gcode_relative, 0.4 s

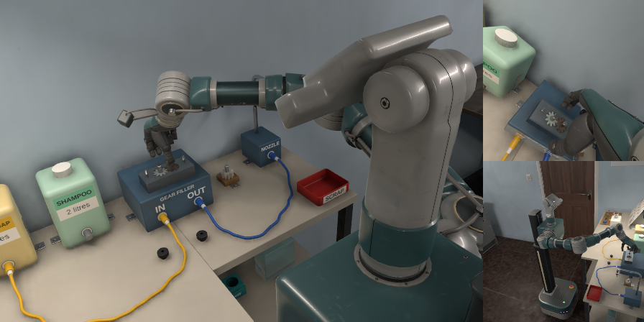R 692 21 965, 0 -1 -100, 100 1 0, 69, tips 15 5 124, 23 89 126, 7 88 125, -10 40 66, -22 39 60. Base. Camera -149 300 1491, 73 -43 -54, -55 -83 -7

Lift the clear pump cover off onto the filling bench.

G91 G1 X8.3 Y-4.7 Z-23.8 A0.1 B0.3 C-0.5 S68.7
